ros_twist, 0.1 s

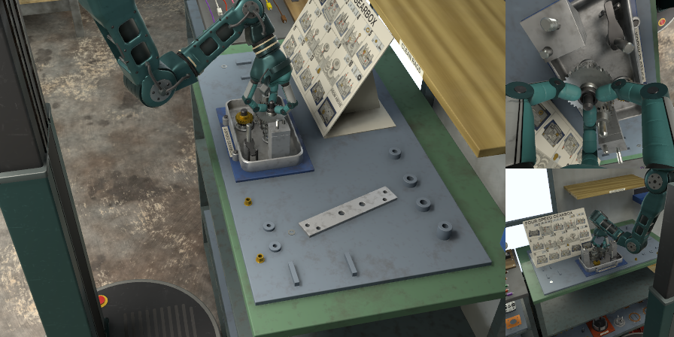R 430 96 975, 0 1 -100, -62 78 0, 21, tips 0 -21 136, 15 9 136, -16 9 136. Base. Camera 151 -1169 1941, 14 73 -66, 98 -19 -1

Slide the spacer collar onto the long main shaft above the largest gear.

twist: {linear: {x: -0.007, y: -0.006, z: -0.006}, angular: {x: 0.00, y: 0.00, z: 0.00}}
gripper: {position: 0.024}
thumb: {thumb_x: 0.000, thumb_y: -0.011, thumb_z: 0.000}
index: {index_x: 0.011, index_y: 0.010, index_z: 0.002}
middle: {middle_x: -0.011, middle_y: 0.011, middle_z: 0.002}
cmd_vel: {linear: {x: 0.000, y: 0.000}, angular: {z: 0.00}}
